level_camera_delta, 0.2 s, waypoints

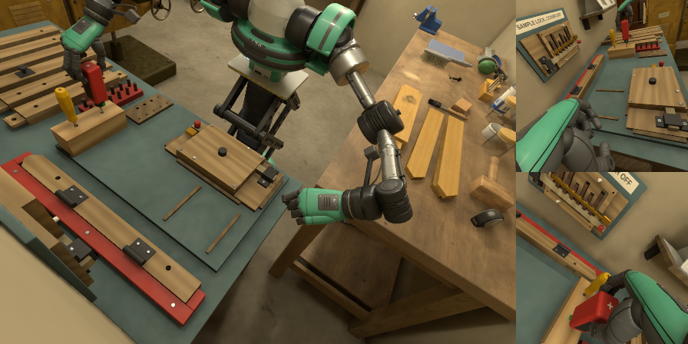R -358 493 658, -3 100 -4, -57 -5 -82, 36, tips 14 21 124, 23 71 125, 7 73 126, -10 43 56, -22 41 51. L 215 526 341, -4 93 36, 100 3 3, 12, tips 18 -28 107, 18 -66 108, 7 -44 74, -10 -40 66, -21 -39 59. Base. Camera 1515, 16 77 62, 98 -21 0

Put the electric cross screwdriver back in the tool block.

R501501500502500500485t502529491i498486496m499483494r500499500l500500500 L500500500499499500501t500500501i500501501m500500500r500500500l500500499 B500500500
